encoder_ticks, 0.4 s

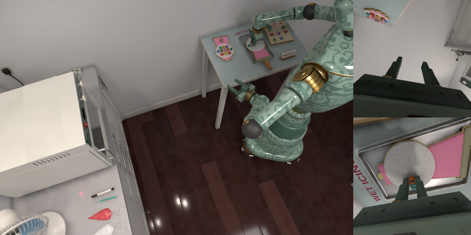R joints 57 23 -73 70 88 -96 14, 505 -161 37, 0 0 -100, -86 51 0, 19. L joints 34 74 -96 132 97 79 -85, 365 278 171, 97 -13 -19, 13 99 0, 52. Torso joints 453. Base. Camera 0 1020 1428, 34 -26 -91, -73 -68 -8
2702,2313,1216,2840,3053,955,2205,19,2433,2890,954,3553,3150,2942,1079,52,453,0,0,2048

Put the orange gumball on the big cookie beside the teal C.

2695,2305,1215,2822,3042,969,2191,32,2433,2890,954,3553,3150,2942,1079,52,453,0,0,2048
